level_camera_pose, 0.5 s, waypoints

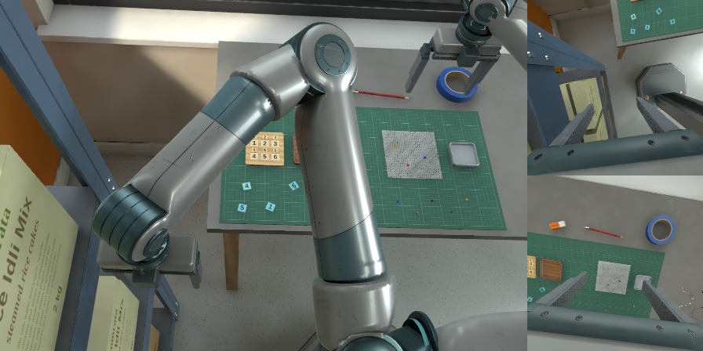R 461 853 677, 0 100 0, 100 0 -1, 128. L -123 777 194, 0 100 0, 100 0 -2, 99. Camera 1061, 5 89 45, 100 -6 0
R615713419500600500600500499128 L469694299500600500600500498099

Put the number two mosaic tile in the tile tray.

R615713419500600500600500500128 L478699326503600503597497474070
